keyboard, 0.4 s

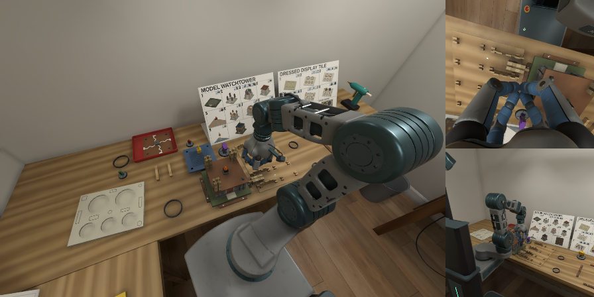R 132 578 411, 0 100 0, -98 0 18, 5, tips 0 -12 157, 12 0 157, 0 12 157, -13 0 157. Base. Camera 706, 0 76 65, 100 0 0

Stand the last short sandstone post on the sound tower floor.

> d21 f44 s12 e12 x1 thumb 0 -2 1 index 4 0 2 middle 0 4 2 ring -4 0 2
